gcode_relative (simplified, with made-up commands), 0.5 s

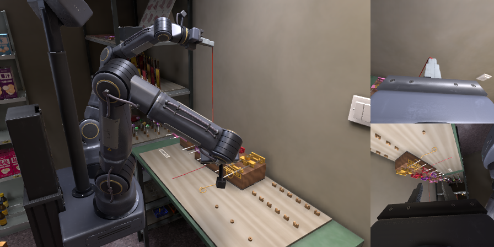R 368 -318 1082, 37 70 -62, -89 46 -1, 50. L 572 13 1421, 95 -7 -29, 2 -95 30, 0. Base. Camera -88 -937 1522, 45 81 -37, 87 -49 -2

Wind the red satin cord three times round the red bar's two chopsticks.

T2 G91 G1 X-14.8 Y-2.4 Z-151.5 A0.9 B9.7 C3.3 S0.0
